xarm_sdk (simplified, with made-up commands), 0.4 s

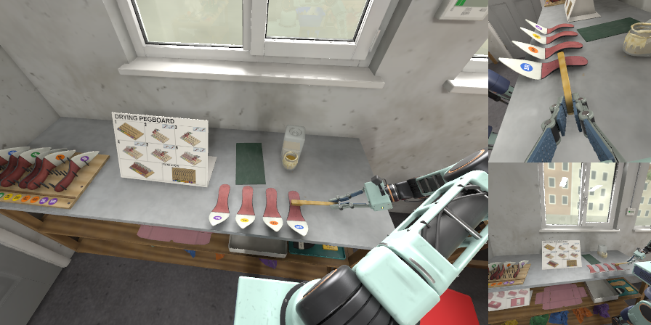R 441 -184 41, 2 81 -58, 100 3 9, 13. Base. Head 6 49. Camera -2 143 762, 66 7 -75, 10 -99 0
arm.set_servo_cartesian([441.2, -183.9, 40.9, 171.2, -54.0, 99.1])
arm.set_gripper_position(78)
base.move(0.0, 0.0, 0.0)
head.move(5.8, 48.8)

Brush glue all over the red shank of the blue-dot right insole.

arm.set_servo_cartesian([440.8, -188.8, 44.1, 171.3, -53.8, 99.0])
arm.set_gripper_position(57)
base.move(0.0, 0.1, 0.0)
head.move(5.6, 48.7)
